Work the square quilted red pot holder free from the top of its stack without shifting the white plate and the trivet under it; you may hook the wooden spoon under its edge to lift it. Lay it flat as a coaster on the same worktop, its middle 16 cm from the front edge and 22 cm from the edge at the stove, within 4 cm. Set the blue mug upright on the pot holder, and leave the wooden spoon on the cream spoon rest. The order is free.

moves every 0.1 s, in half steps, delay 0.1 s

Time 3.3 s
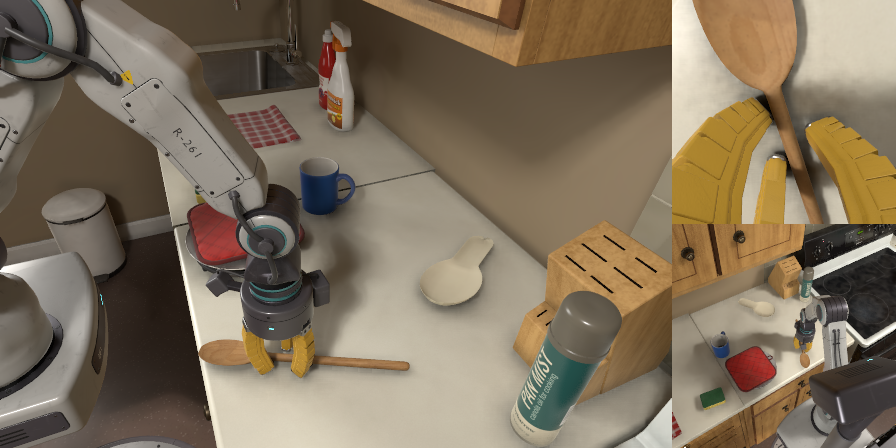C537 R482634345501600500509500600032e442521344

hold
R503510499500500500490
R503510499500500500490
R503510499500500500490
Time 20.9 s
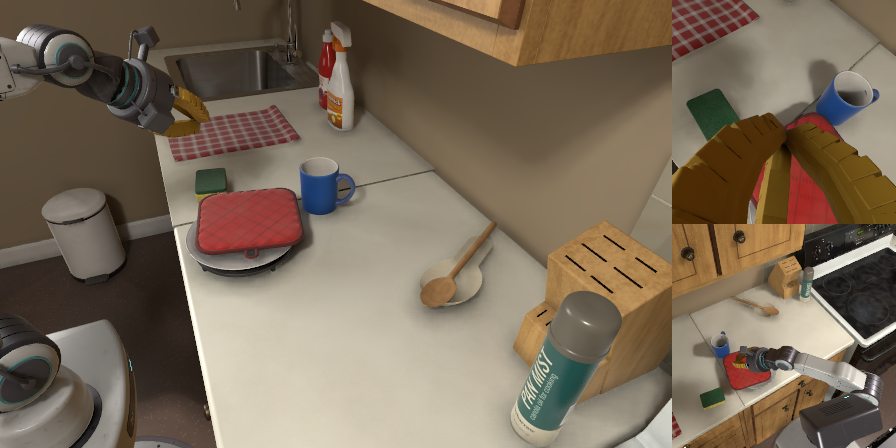C537 R442580426543562566589460479001e380546330

R484538513500494500540
R478552519500492500540
R474564522502490501540
R472568523502490501540
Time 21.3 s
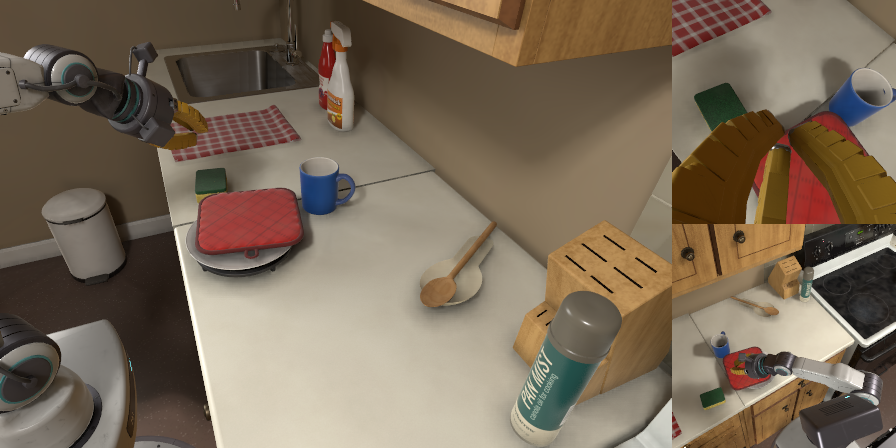C537 R439587429540562568590460483012e381546330

R475570520500490500540
R479568515500492500540
R485564511499494502535
R489558506
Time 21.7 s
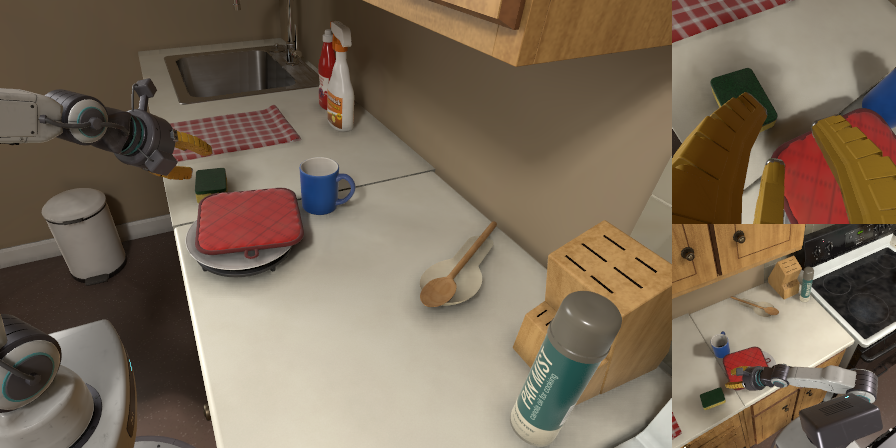C537 R433603433535561570591460489046e384546333

R494554504
R497546501
R500534500
R500522500500500500500
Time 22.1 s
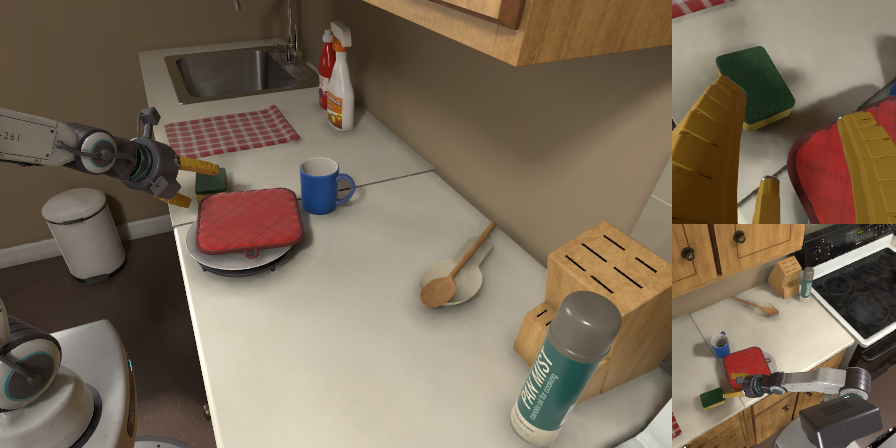C537 R432614435534562571591461491073e386545338

hold
R501502498
hold
hold
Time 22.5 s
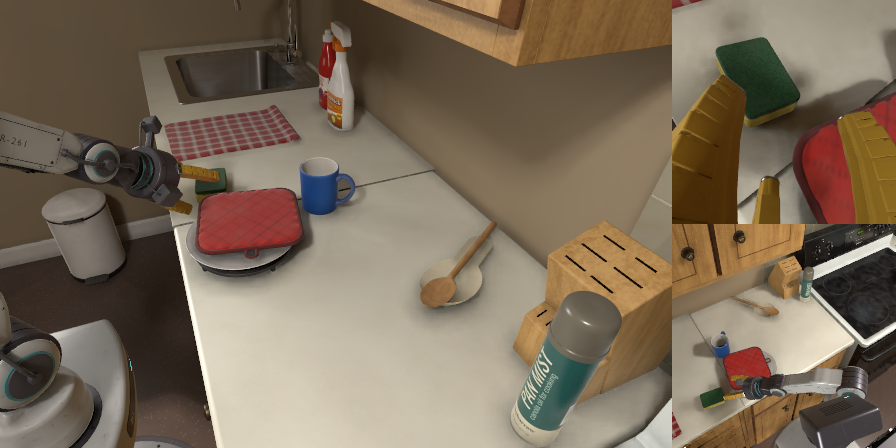C537 R431617435534562571591461491073e387545340

R505506498
R508512497
R513518494500502500500
R516522491500504500500
